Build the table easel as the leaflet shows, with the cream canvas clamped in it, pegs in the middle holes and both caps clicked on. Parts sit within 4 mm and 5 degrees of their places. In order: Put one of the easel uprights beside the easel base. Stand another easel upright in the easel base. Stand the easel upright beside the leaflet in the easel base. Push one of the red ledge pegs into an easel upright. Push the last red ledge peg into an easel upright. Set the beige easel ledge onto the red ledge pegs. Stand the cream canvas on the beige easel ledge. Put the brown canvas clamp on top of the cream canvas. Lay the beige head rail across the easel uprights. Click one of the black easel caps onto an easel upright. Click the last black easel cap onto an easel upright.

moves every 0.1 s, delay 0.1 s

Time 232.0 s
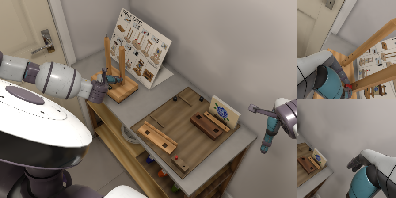C549 R596677370501600500552499586119t521486652i530630654m506630655e591608232 L461757506568547556573467439000t522457652i524428654m509444579e348670441

L500501501
Lt500501500i500499500
Li500499500
Lt500503500i499496500
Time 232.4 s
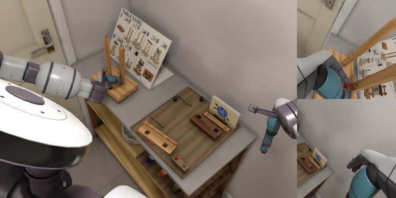C549 R596677370501600500552499586119t521486652i530630654m506630655e591608232 L461757506568547556572467439002t521458653i524427654m509444579e349670441

Lt501504500
hold
Lt500502500i500497500m500501505
Lt500502500
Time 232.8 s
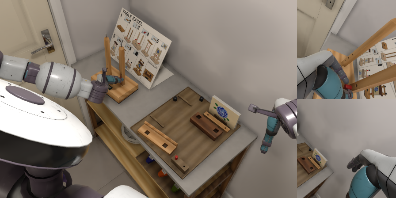C549 R596677370501600500552499586119t521486652i530630654m506630655e591608232 L461758506568547556573467440008t522462653i524423654m509444579e349670441

Li500498500m500501510
Lm500500506
Lt500501501m500499505
Lm500500503
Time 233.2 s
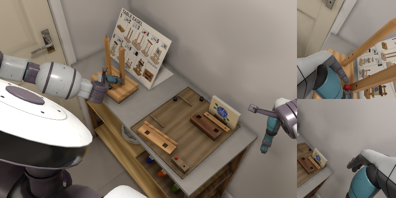C549 R596677370501600500552499586119t521486652i530630654m506630655e591608232 L461758506568547556573467440010t522464653i524421655m509445589e349670441

Li500499500m500500503
L499499498m500500503
L496498495
L491495492m500500502
L486493488
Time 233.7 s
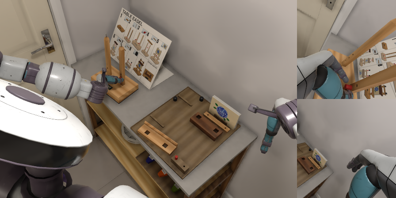C549 R596677370501600500552499586119t521486652i530630654m506630655e591608232 L460757505568547556573467440011t521464653i524420655m509445592e348670440

L488492483499499500500
L494493478496498501500t500499500i499499500
L506494473492496502500t500498499i499500500
L518496468488494503500t500499500i500501501
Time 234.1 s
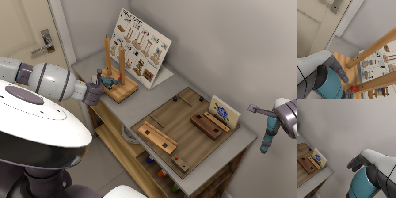C549 R596677370501600500552499586119t521486652i530630654m506630655e591608232 L455754497567550556574466442011t522464653i523419655m509446593e343668438

L528498464485493503500i500501500
L533498463484492504500t500501500
L535498462483492504500e543498518
L535498462482492505500
